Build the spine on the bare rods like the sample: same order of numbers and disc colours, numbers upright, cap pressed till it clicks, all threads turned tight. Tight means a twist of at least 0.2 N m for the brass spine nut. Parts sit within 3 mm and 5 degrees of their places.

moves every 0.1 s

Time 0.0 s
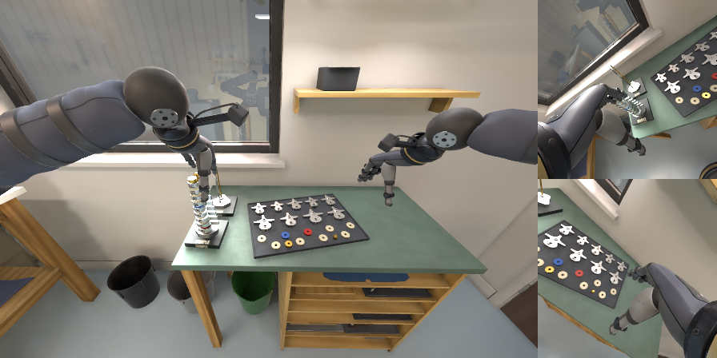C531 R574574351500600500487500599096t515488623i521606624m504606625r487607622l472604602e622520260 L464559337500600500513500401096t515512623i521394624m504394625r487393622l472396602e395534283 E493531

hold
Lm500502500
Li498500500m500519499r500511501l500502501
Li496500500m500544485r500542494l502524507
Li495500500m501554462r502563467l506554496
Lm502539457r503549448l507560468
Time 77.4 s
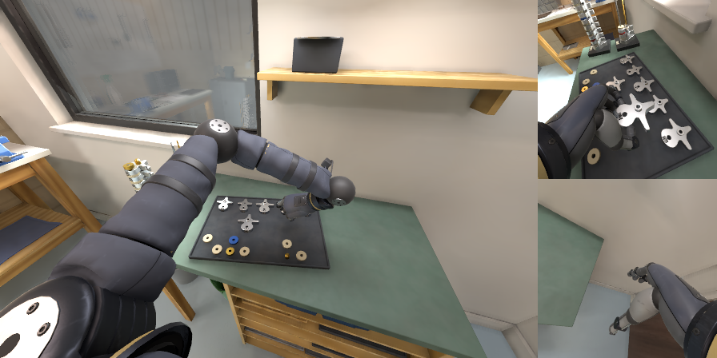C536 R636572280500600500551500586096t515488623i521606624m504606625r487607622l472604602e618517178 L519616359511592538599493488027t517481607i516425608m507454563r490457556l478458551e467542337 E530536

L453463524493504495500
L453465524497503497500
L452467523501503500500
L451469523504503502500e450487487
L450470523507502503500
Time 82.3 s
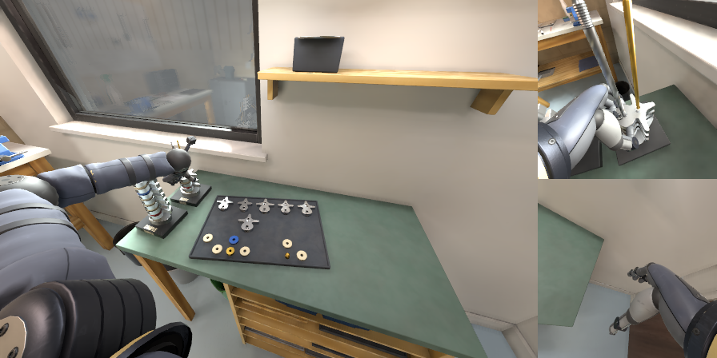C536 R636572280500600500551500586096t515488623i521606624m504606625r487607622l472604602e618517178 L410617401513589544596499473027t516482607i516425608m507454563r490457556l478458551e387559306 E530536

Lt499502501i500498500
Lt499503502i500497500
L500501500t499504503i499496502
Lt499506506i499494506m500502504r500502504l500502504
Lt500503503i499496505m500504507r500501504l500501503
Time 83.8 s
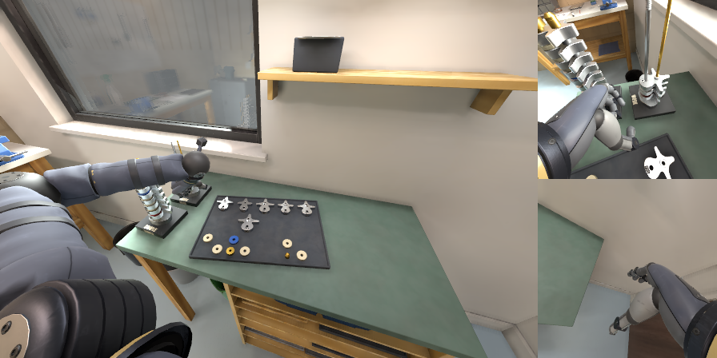C536 R636572280500600500551500586096t515488623i521606624m504606625r487607622l472604602e618517178 L430612377509590543600492495026t516482607i516424607m507457574r490460566l479461560e388557308 E530536

L546516456495485493500t500496499i500505499m500500499r500500499
L546518456495483495500t500501500i500501500m500500501r500500501
L547519456495482498500t500499500i500502500r499500500
L548519457495481501500t500501500i500499501r500500501l500500501
L549520457495480505500
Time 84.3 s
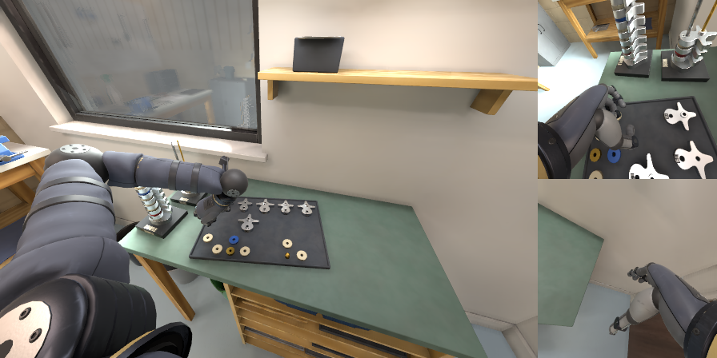C536 R636572280500600500551500586096t515488623i521606624m504606625r487607622l472604602e618517178 L455622353502592538595487527023t516480606i517427607m507457574r490460566l478461559e407552326 E530536

L549520458496480508500
L545518461497481508500e570503528
L538515466498482506500e562502518
L528510474499486504500e543504510
L519506482499491501500e525505505
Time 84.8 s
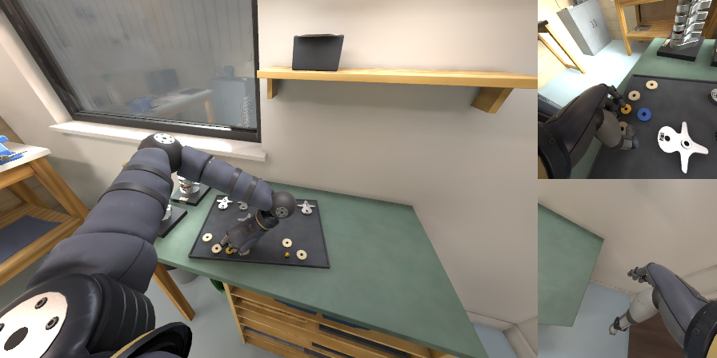C536 R636571280500600500551500586096t515488623i521606624m504606625r487607622l472604602e618517178 L474629335480593532584499555024t516480606i517426608m507457574r490460566l478461560e439553339 E530536

L510504490499495500500
L504503496
L502501499500499499500
hold
hold
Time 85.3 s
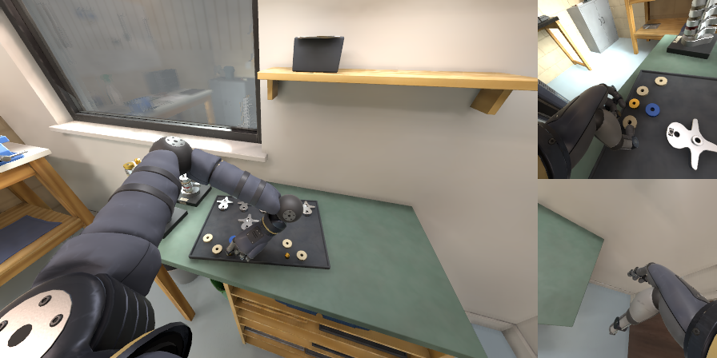C536 R636572280500600500551500586096t515488623i521606624m504606625r487607622l472604602e618517178 L479631331477593530580500561024t516480606i517426608m507457574r490460566l478461560e443555339 E530536

hold
hold
L500510498
L500520497
L500520498
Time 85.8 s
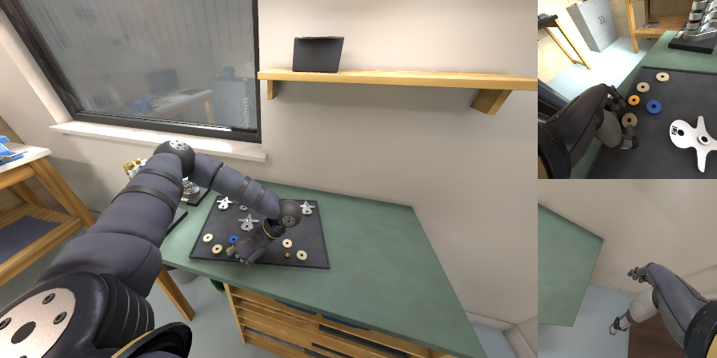C536 R636572280500600500551500586096t515488623i521606624m504606625r487607622l472604602e618517178 L479636331477593530579500561024t516480606i517426608m507457574r490460566l478461560e444557340 E530536

L500515499t501497500i501504500
L500509500t501490500i500505500
L500505500t501492500i500505500
Lt500498500i500505500
Lt499504499i500502499r500500499
